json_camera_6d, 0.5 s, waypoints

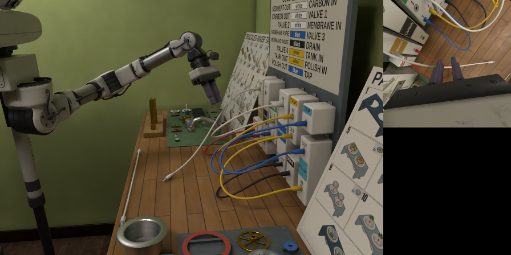R 85 -97 1136, 39 92 0, -64 27 -72, 20. Base. Camera 505, -4 -95 -31
{"arm": {"position": [0.085, -0.097, 1.136], "rotation": [0.659, -0.280, -0.697, -0.644, 0.267, -0.717], "gripper": 0.020}, "base": [0.000, 0.000, 0.000]}

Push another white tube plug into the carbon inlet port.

{"arm": {"position": [0.026, -0.044, 1.111], "rotation": [0.211, -0.135, -0.968, -0.968, 0.110, -0.226], "gripper": 0.020}, "base": [0.000, 0.000, 0.000]}
